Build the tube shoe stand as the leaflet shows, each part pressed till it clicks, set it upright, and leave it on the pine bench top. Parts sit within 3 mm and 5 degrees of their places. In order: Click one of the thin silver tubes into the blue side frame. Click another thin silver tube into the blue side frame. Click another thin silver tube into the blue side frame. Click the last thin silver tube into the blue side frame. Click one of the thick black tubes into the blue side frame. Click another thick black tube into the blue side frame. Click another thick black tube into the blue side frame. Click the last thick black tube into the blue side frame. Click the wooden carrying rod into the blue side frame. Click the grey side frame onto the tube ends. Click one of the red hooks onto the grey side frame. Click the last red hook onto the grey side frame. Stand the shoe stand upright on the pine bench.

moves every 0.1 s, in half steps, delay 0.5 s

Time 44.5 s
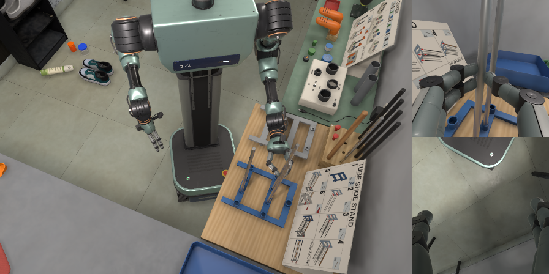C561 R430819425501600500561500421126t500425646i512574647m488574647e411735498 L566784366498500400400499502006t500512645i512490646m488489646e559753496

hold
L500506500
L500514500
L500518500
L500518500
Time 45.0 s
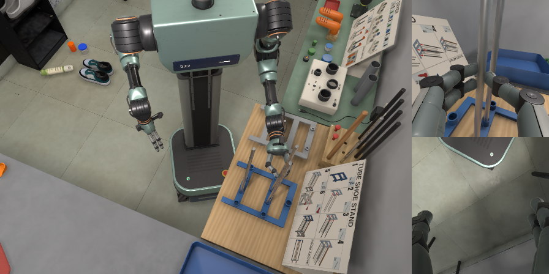C561 R430819425501600500561500421126t500425646i512574647m488574647e411735498 L566788366498500400400499502006t500512645i512490646m488489646e558753495

L500520500
L500524502
L503524504
hold
L502512502t500475486i500520490m500518491
L502502502
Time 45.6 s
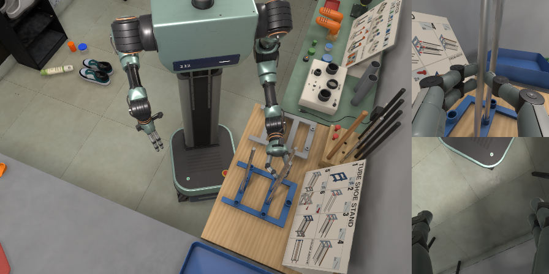C561 R430819425501600500561500421126t500425646i512574647m488574647e411735498 L566790365498499400400499502006t500512645i512490646m488489646e558754493

L502500502
hold
hold
L502500502t500481490i500516493m500514494
Lt500493497i500505498m500505498
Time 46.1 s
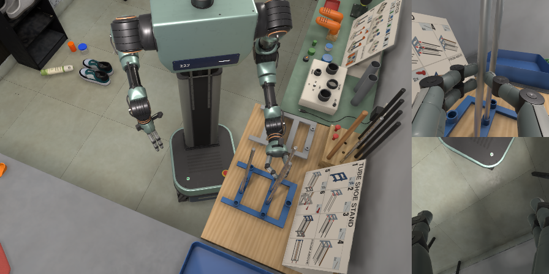C561 R430819426501600500561500421126t500425646i512574647m488574647e411735498 L566791365498498400400499502006t500512645i512490646m488489646e557754493

Lt500501500i500499500m500499500
L501500504t500502500i500498500m500498500
L501500518t500503500i500497500m500497500
L503500534t500503500i500496500m500496500
L515498544t500506500i500492500m500493500
L532496548500502500500
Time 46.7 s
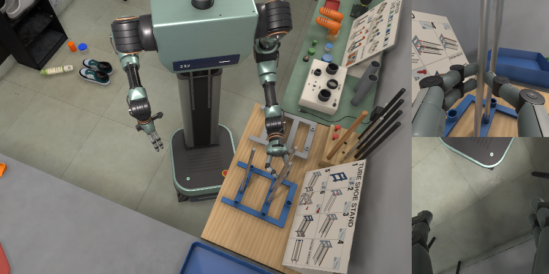C561 R430819425501600500561500421126t500425646i512574647m488574647e411735498 L566790366498500400400499502007t500513645i512489647m488489646e558754494

L555494552
L575494553498502500500t500502500
L583494556498502500500m500499500
L586496558500502500500
L584496558500502500500
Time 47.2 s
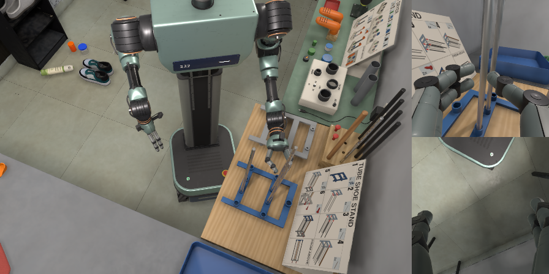C561 R430819425501600500561500421126t500425646i512574647m488574647e411735498 L568790373498500400400499502019t500519645i512483647m488483646e560751499

L582496558
L582496558498500498500
L584496560
L587496555500500500500
L588498547500500500500
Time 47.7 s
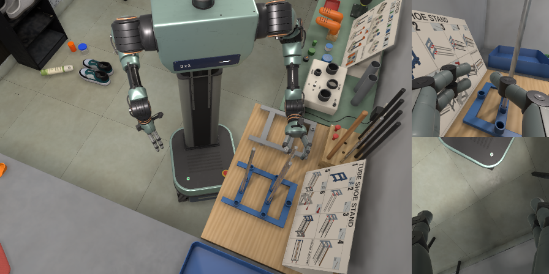C561 R431819425501600500561500421126t500425646i512574647m488574647e411735498 L589789389494501400400499506025t500522645i512480647m488480646e583739506

L595500536500502498500
L597502524
L598506505498502500500
L594512492498502500500
L579514476500502500500
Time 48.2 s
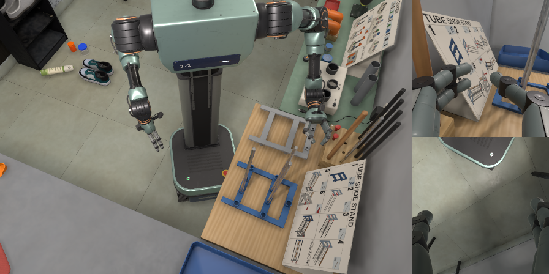C561 R431819425501600500561500421126t500425646i512574647m488574647e411735498 L612788405492501400400499508025t500522645i512480647m488480646e602723506

L555512463
L528506455500500500500
L505502453
L494500458
L492498463
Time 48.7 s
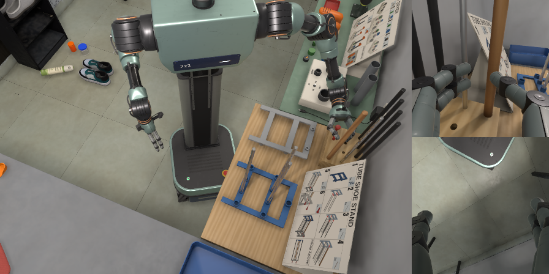C561 R431819425500600500561500421126t500425646i512574647m488574647e411735498 L638790408489500401401500511025t500522645i512480647m488480646e608725497

L495498479
hold
hold
hold
hold
